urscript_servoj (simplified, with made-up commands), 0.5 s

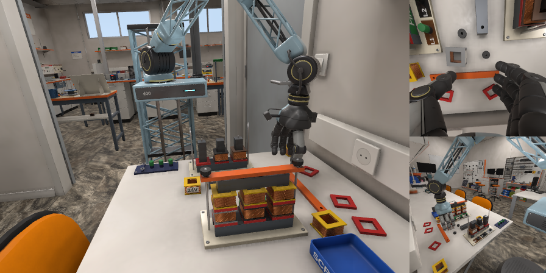R joints -37 50 7 93 -13 42 -122, 593 457 106, -2 -9 -100, -99 11 1, 84, tips 0 -60 176, 30 46 178, 0 47 178, -30 47 178. Torso joints 535. Camera 1231 133 430, -94 7 -34, 9 99 -6
servoj([-0.6376, 0.8749, 0.1301, 1.6228, -0.2271, 0.7371, -2.1328])
rq_move(115)
set_thumb([0.000, -0.060, 0.176])
set_index([0.030, 0.046, 0.178])
set_middle([0.000, 0.047, 0.178])
set_ring([-0.030, 0.047, 0.178])
set_torso([0.535])

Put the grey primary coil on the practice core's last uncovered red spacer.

servoj([-0.5607, 0.9367, 0.1193, 1.5459, -0.2455, 0.7471, -2.2069])
rq_move(139)
set_thumb([0.000, -0.049, 0.176])
set_index([0.030, 0.042, 0.178])
set_middle([0.000, 0.043, 0.178])
set_ring([-0.030, 0.044, 0.178])
set_torso([0.536])
